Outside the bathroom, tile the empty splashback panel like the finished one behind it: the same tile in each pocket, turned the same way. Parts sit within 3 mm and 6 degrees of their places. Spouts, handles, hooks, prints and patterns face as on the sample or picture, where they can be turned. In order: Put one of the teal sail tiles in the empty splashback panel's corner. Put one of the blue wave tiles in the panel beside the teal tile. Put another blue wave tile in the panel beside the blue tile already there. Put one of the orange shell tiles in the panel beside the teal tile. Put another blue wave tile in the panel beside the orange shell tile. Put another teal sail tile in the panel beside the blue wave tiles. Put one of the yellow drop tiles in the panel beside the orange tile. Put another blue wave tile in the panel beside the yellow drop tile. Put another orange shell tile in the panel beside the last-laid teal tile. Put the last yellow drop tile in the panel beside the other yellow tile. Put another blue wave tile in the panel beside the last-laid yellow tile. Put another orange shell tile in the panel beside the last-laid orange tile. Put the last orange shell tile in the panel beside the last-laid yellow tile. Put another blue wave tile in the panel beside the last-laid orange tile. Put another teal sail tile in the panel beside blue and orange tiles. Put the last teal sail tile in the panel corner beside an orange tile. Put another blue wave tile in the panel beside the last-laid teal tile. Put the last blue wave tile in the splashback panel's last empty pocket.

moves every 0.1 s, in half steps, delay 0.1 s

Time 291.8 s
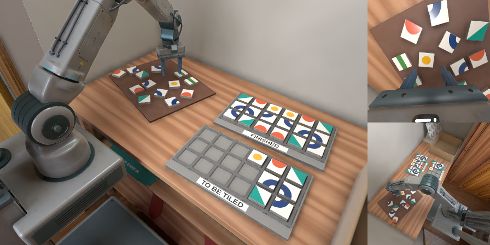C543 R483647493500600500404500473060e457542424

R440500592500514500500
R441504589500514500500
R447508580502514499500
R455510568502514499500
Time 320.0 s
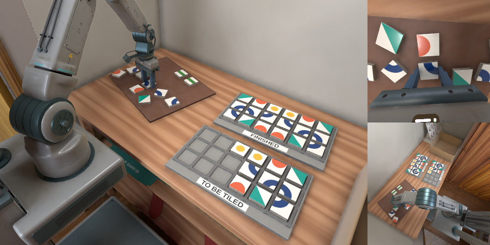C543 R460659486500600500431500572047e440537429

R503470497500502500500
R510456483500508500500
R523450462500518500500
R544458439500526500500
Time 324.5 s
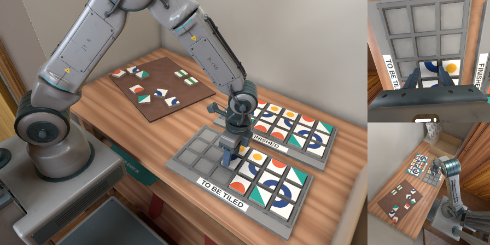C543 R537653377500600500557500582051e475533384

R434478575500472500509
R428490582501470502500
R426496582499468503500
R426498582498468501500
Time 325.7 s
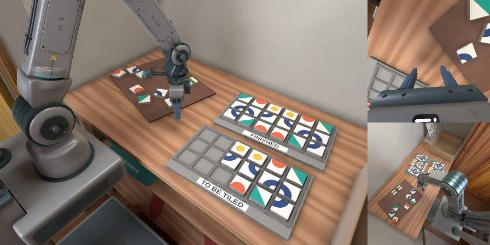C543 R491647428500600500493500600060e445520398

R426500582500468500500
R427500584500468500500
R428498584500470500500
R428498582501470502500
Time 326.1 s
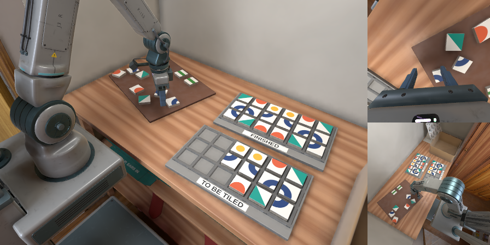C543 R477647443500600500473500596060e440520403

R426500582501470502500
R426500582502470499500
R428502582502470499500
R435506574500470500500
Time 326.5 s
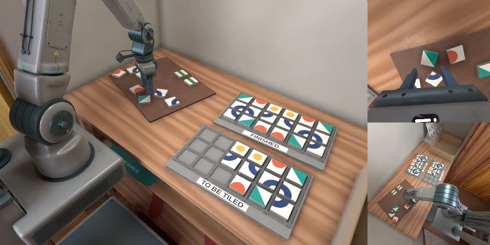C543 R461647461500600500453500588060e435522410

R447510561500470500500
R462516544501474502500
R476518527501480502500
R490512513
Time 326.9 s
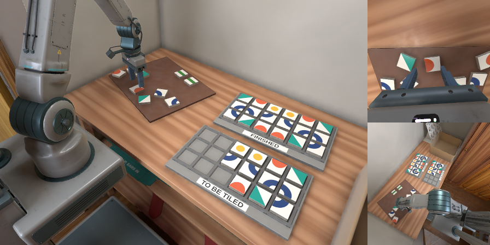C543 R449649474500600500435500576060e432526417

R497504503
hold
hold
hold
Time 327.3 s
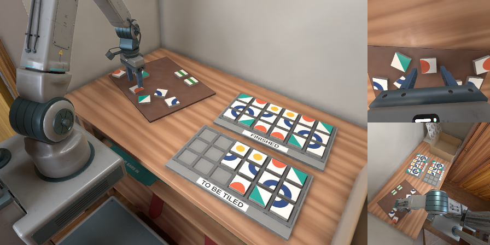C543 R448651475500600500432500573060e432527419

R500500500500498500500
R500512500
R502532499500500500500
R502542499
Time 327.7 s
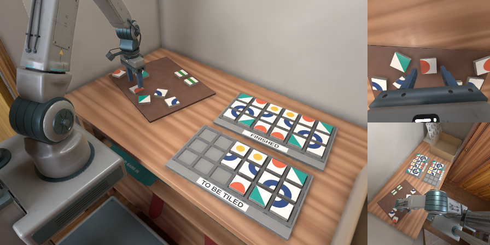C543 R448652475500600500431500573060e432527419

R500534500
R500520500
R500510500
hold
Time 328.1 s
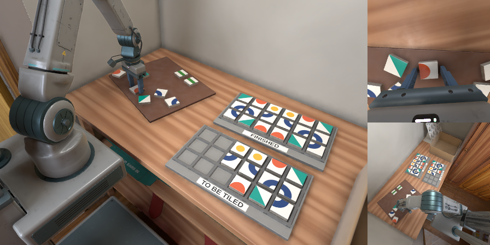C543 R448659475500600500432500573060e433531423

R500500500
R500500500500500500460
R500500500500500500460
R500500500500500500460
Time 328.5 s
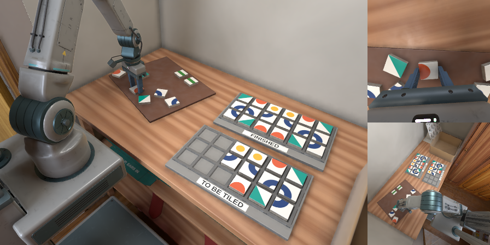C543 R448659475500600500432500573047e434531424

R500500500500500500490
R500498500500500500490
R500484500500500500490
R503468497500502500500
R514454481500510500500
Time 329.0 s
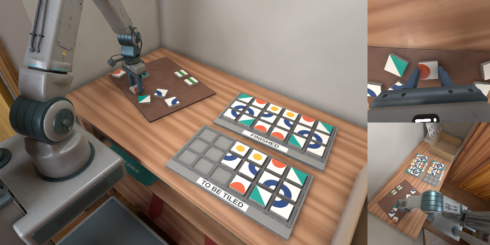C543 R448657475500600500432500573047e433530423

R527450461500518500500
R545460436500524500500
R558476415500528500500
R565490406500530500500
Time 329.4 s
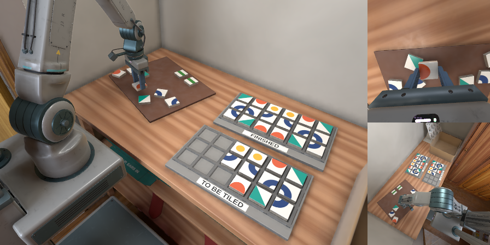C543 R455648465500600500442500582047e433524414

R567496405500530500500
R567498405498530501500
R568498407498530501500
R565498406499530498500
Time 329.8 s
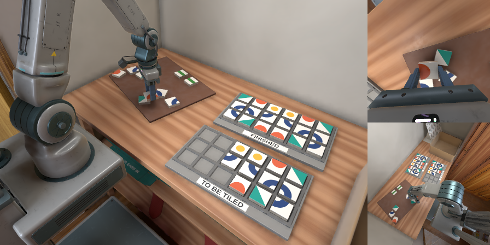C543 R469647446499600500462500592047e437520404

R565498406499530498500
R565500406500530500500
R568500407500532500500
R568498407500532500500
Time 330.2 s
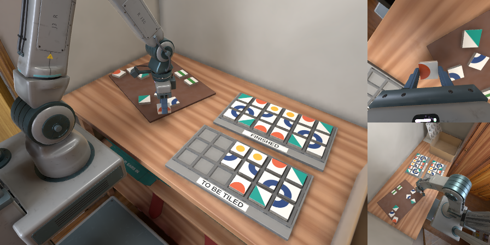C543 R483647426500600501483499599047e441518396

R565498406498530501500
R565500406498530501500
R568500407499530498500
R568500407499530498500
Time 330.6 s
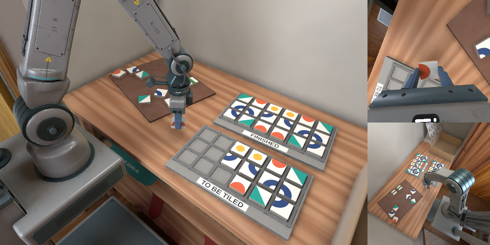C543 R500647404500600500509500600047e449518389

R566500408500530500500
R566500408500530500500
R565498406499530498500
R565500406497530499500
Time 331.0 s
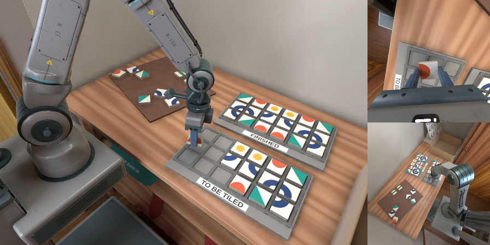C543 R514647384500600500530500595047e458521383

R566502408498530501500
R559508417500530500500
R549512430499530498500
R534516451499524498500
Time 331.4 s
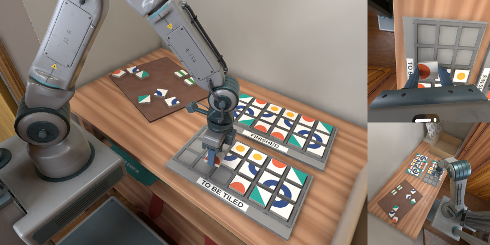C543 R525648368500600500548500588047e465525380

R523516471500518500500
R511510485500512500500
hold
hold
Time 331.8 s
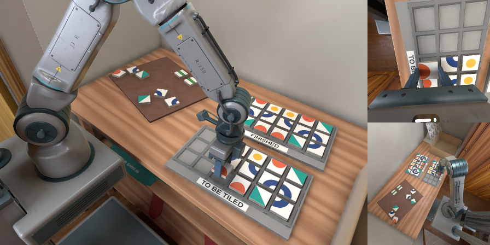C543 R529651363500600500559500581047e471529378

hold
R498520501
R498540501500498500500
R498540501
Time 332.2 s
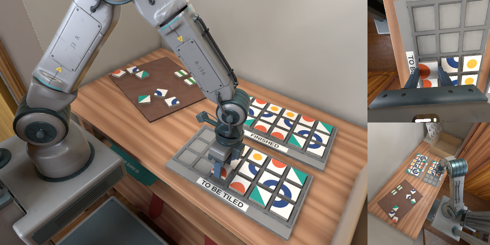C543 R529653363500600500558500581047e472529378

R500526500
R500514500
R500508500500500500510
R500502500500500500504
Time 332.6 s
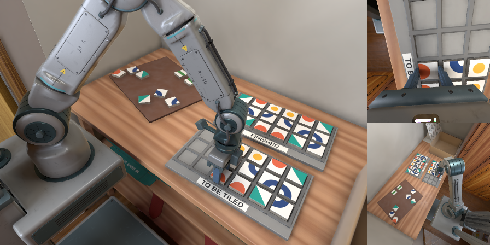C543 R529659363500600500558500582047e476532378

R500500500
R501490502
R499478503500498500500
R495464509500490500500
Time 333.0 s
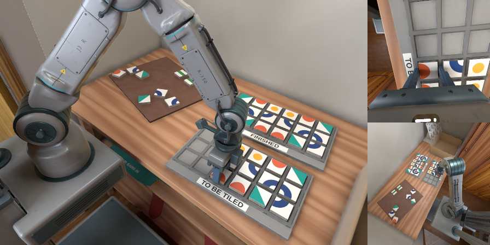C543 R529657363500600500558500582051e475532378

R488458518499478498500
R475462534499470498500
R462474550499464498509
R457484559500462500500
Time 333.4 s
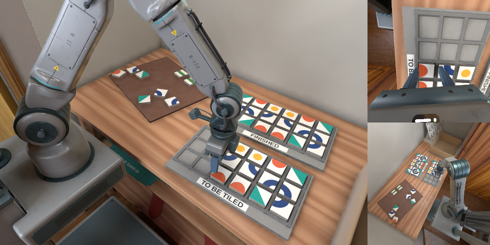C543 R525650368501600500543500590055e468527379

R456490561500462500500
R454496562500464500500
R455498564499462498500
R455500564499462498500
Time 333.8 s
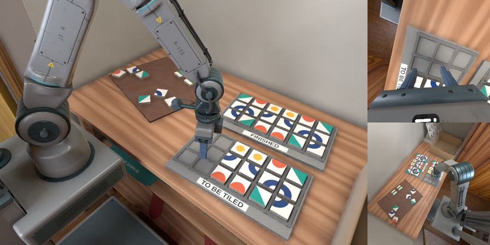C543 R515648383502600500513500599060e458521382

R456500561500462500500
R456498561502464499500
R456498561502464499500
R454498562501462497500
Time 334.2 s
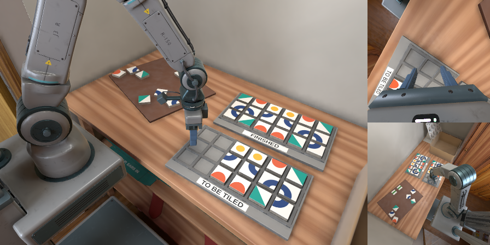C543 R505648396503600501486500599060e452519384

R455500564499462498500
R455500564500462500500
R457500563502462499500
R456498561502462499500
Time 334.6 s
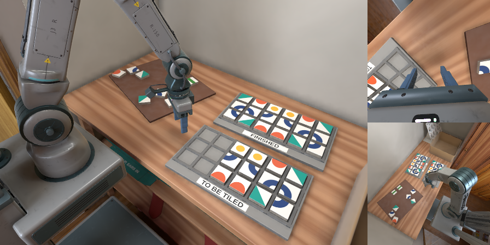C543 R496648409504600502459500591060e447517387

R454498562502462499500
R454500562502464499500
R456500561502464499500
R457498563502462499500
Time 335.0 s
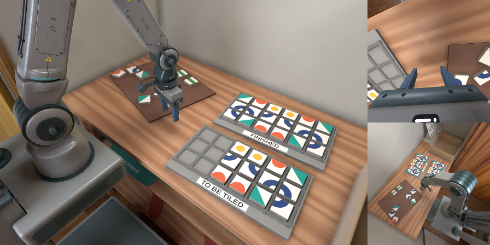C543 R487648421504600503439500579060e445517389

R455498564502462499500
R454500562502462499500
R454500562502462499500
R455500564502462499500
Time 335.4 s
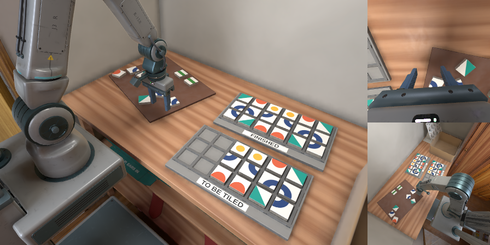C543 R477647434504600506419500559060e442517393

R455498564502464499500
R456500561502464499500
R456500561502462499500
R455500564503462501500
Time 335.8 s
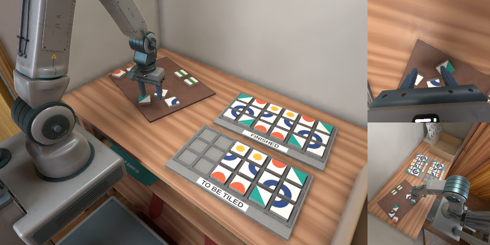C543 R468647447503600507406500535060e440518397

R455498564503462501500
R454498562502462499500
R454498562502462499500
R454500562503464501500
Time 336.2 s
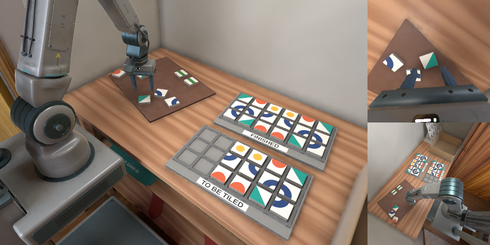C543 R458647460501600509400500507060e440520402

R454500562501464502500
R454500562501462502500
R454500562503462501500
R454500562503462501500
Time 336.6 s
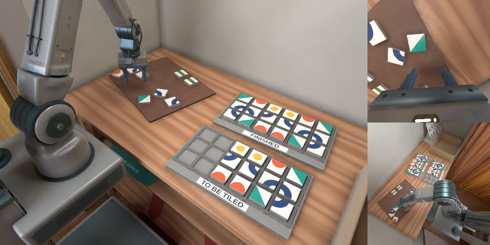C543 R448647473498600510402500480060e440523409

R454498562503462501500
R454500562502462499500
R454500562503464501500
R454500562503464501500
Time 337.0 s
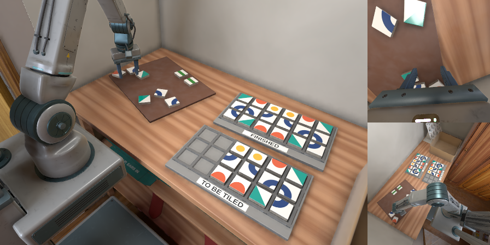C543 R438647486495599510411500454060e440527416

R454500562503462501500
R453504560503462501500
R453506560501462502500
R461508553501462502500
